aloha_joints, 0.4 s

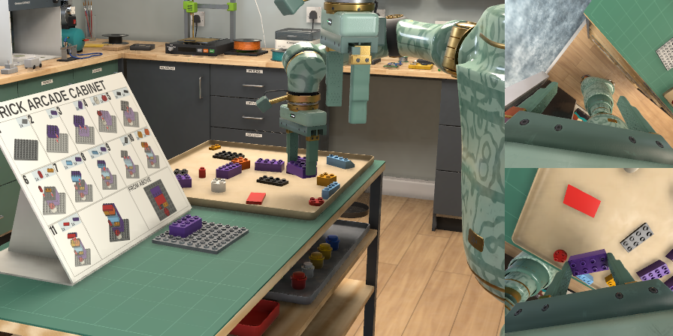R joints 112 86 -111 124 -125 99 -11, 370 -395 68, 0 0 -100, 34 -94 0, 62. L joints 142 44 -110 104 160 -116 94, 446 216 307, 0 0 -100, 0 -100 0, 110. Torso joints 289. Base. Camera 725 1259 499, -15 -96 -25, -99 15 1
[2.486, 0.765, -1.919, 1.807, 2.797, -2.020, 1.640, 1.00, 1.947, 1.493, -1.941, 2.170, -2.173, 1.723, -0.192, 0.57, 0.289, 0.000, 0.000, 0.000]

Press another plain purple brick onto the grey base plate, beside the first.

[2.484, 0.765, -1.919, 1.808, 2.795, -2.018, 1.639, 1.00, 1.958, 1.175, -1.965, 2.081, -2.074, 1.640, 0.309, 0.48, 0.290, 0.000, 0.000, 0.000]
